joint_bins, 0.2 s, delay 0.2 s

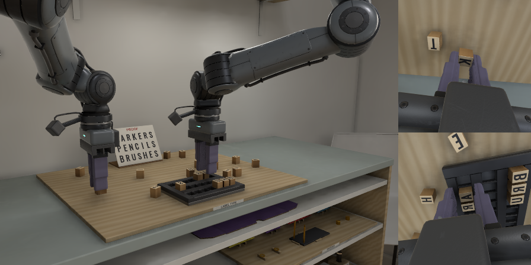R joints -21 -4 -38 91 50 -69 77, 216 -45 51, 0 0 -100, -100 -1 0, 29. L joints -13 29 -24 97 -50 -64 -16, 256 225 51, 0 0 -100, -100 8 0, 19. Torso joints 761. Base. Camera -478 503 296, 79 -59 -17, -60 -80 0

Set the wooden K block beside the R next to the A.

130 130 141 132 119 122 121 78 131 116 112 131 136 111 136 25 128 128 128 128
